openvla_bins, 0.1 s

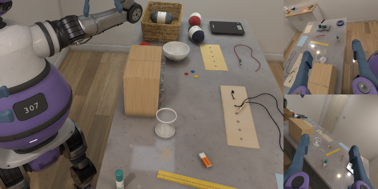R -317 21 607, 88 -25 41, 48 46 -74, 100. L -130 -285 886, 21 92 -33, -97 17 -16, 100. Camera 836, 1 -76 -65

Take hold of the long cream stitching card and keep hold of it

128 128 128 128 128 128 255 130 128 126 127 124 130 255
